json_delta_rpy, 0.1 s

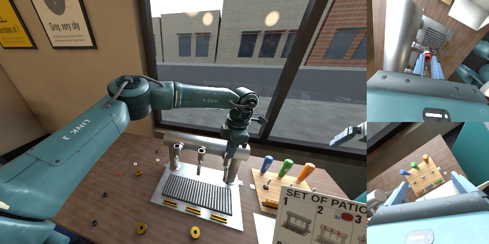R 498 -404 360, 49 -18 -85, -34 -94 1, 110. L 491 -55 273, 2 0 -100, -99 -16 -2, 17. Base. Head 15 30. Camera 116 24 606, 83 23 -51, 26 -96 0

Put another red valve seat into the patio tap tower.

{"left": {"position": {"x": -0.6, "y": 0.3, "z": -0.7}, "grip": 0.00}}
